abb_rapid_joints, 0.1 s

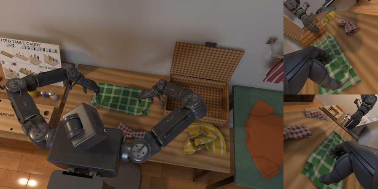R joints 105 47 -140 98 -31 38 97, 450 -192 114, -9 0 -100, 0 100 0, 57, tips 13 4 105, 17 74 105, 3 74 105, -10 74 102, -23 76 91. L joints 83 51 -107 96 120 -48 -61, 462 152 113, -9 0 -100, 0 100 0, 57, tips 13 -4 105, 17 -74 105, 3 -74 105, -11 -74 102, -23 -76 91. Torso joints 756. Base. Camera -160 -248 1420, 45 6 -89, 14 -99 1
T_ROB_R: MoveAbsJ [105.1,47.3,-140.1,97.6,-31.4,38.3,96.7], vmax, fine, tool0;
T_ROB_R: g_MoveTo 56.8;
T_ROB_R: Set_thumb [12.8,4.5,104.6];
T_ROB_R: Set_index [17.5,74.1,105.4];
T_ROB_R: Set_middle [3.3,73.6,105.3];
T_ROB_R: Set_ring [-10.1,74.2,102.5];
T_ROB_R: Set_little [-23.3,75.9,91.3];
T_ROB_L: MoveAbsJ [82.9,50.5,-107.0,96.1,120.4,-48.0,-61.4], vmax, fine, tool0;
T_ROB_L: g_MoveTo 56.7;
T_ROB_L: Set_thumb [12.6,-4.4,104.8];
T_ROB_L: Set_index [17.5,-73.8,105.2];
T_ROB_L: Set_middle [2.8,-73.6,105.2];
T_ROB_L: Set_ring [-10.6,-73.7,102.3];
T_ROB_L: Set_little [-23.4,-75.7,91.5];
Set_torso [755.8];
Set_base [0.0,0.0,0.0];

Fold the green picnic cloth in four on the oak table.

T_ROB_R: MoveAbsJ [102.1,44.9,-137.1,95.2,-32.3,37.7,98.2], vmax, fine, tool0;
T_ROB_R: g_MoveTo 47.0;
T_ROB_R: Set_thumb [12.8,9.4,104.6];
T_ROB_R: Set_index [17.5,69.2,105.4];
T_ROB_R: Set_middle [3.3,68.7,105.3];
T_ROB_R: Set_ring [-10.1,70.2,102.5];
T_ROB_R: Set_little [-23.3,70.0,91.3];
T_ROB_L: MoveAbsJ [82.6,48.6,-107.8,96.8,118.8,-45.7,-59.1], vmax, fine, tool0;
T_ROB_L: g_MoveTo 47.8;
T_ROB_L: Set_thumb [12.6,-8.3,104.8];
T_ROB_L: Set_index [17.5,-68.9,105.2];
T_ROB_L: Set_middle [3.8,-68.6,105.2];
T_ROB_L: Set_ring [-10.6,-68.8,102.3];
T_ROB_L: Set_little [-23.4,-70.9,91.4];
Set_torso [754.3];
